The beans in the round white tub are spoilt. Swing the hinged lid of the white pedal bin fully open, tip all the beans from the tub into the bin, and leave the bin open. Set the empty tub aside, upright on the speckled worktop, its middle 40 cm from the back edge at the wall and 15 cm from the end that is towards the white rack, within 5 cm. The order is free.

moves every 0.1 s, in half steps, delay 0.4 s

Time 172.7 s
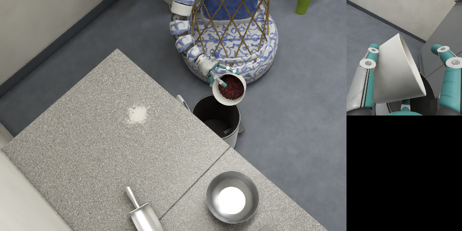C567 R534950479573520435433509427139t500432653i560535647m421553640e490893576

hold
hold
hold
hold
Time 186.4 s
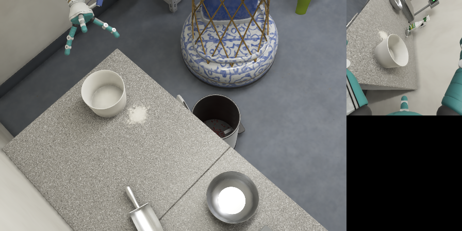C567 R407813452533529410424452457142t500391627i594555629m405555629e408823570

done
